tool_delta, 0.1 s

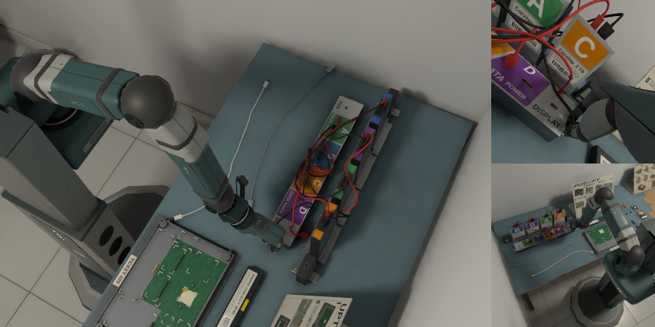R -31 1398 468, 7 100 -3, 88 -8 -48, 0, tips 8 37 125, 16 52 126, 6 45 63. Base. Camera 1431, -7 89 45, 100 7 0

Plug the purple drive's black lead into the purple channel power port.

R497500501500499500501t509517494i503485494m500500500 B500500500
